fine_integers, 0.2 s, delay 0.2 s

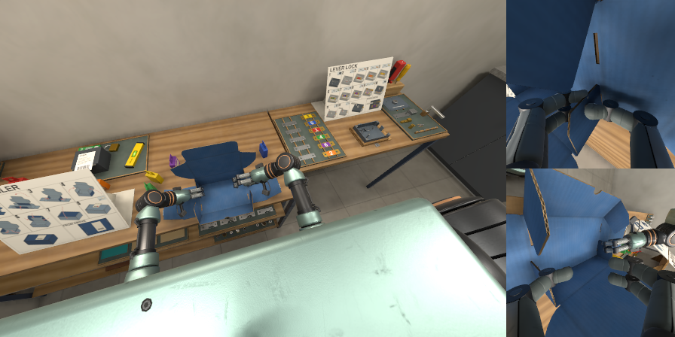R 431 -43 120, 15 76 -63, -16 65 75, 46, tips 0 -32 131, 12 31 132, -12 31 132. L 482 145 23, 31 -58 -75, 19 82 -54, 0, tips 0 2 117, 12 -10 131, -12 -11 130. Base. Camera 116 -17 771, 50 -13 -86, -26 -97 0
43125,-4339,11982,-1236,26589,12365,4600,0,-3223,13103,1151,3106,13200,-1152,3068,13187,48161,14514,2345,1270,26421,-8467,0,0,188,11651,1152,-1013,13107,-1151,-1083,12966,0,0,0

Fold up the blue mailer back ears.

39200,148,13529,-1172,25561,16147,6299,0,-4213,14212,1151,3917,14162,-1152,3914,14151,48028,14444,1834,1311,26614,-8398,0,0,545,13115,1151,998,10722,-1151,714,11533,1,2,0
